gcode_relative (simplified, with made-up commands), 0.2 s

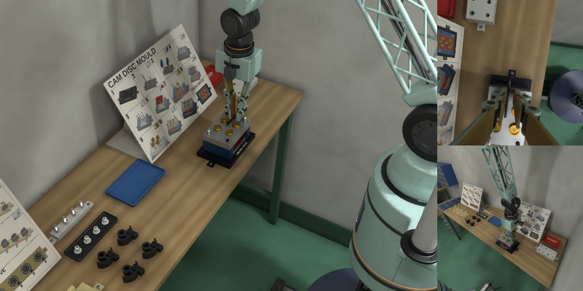R 623 -127 107, 0 0 -100, -100 1 0, 16. Camera 54 994 1122, 36 -64 -68, -87 -50 1

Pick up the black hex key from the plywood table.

G91 G1 X0.3 Y-1.3 Z0.7 A0.0 B0.0 C0.0 S18.1
